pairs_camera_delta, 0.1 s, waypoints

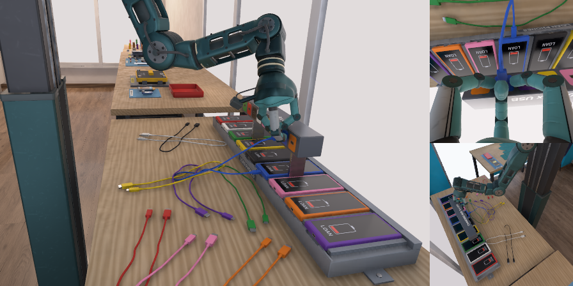R 169 -17 782, 30 86 42, 35 -51 78, 27, tips 0 -20 137, 22 13 138, 17 -10 113. Base. Camera 412, 4 -93 -36

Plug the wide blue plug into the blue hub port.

position x=+6 y=+2 z=+3 rotation rx=-0.3 ry=-0.3 rz=-0.6 grip=+6 thumb thumb_x=+0 thumb_y=-3 thumb_z=-1 index index_x=+4 index_y=+2 index_z=-1 middle middle_x=-42 middle_y=+24 middle_z=+25 | base forward=+1 left=+0 turn_left=+0.0
